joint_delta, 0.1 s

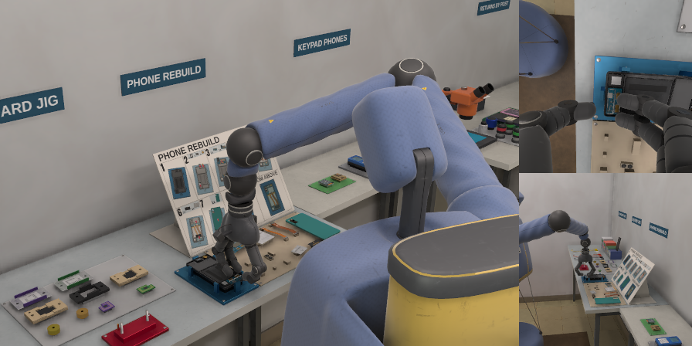R joints 113 15 -106 113 -72 16 165, 636 69 40, 1 0 -100, 93 38 1, 27, tips 0 -24 159, 15 25 165, -15 25 165. Torso joints 463. Base. Camera -699 555 935, 85 -34 -40, -37 -93 1

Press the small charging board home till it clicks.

R511506483457499525431514t500493500i500507497m500507498 B500500500
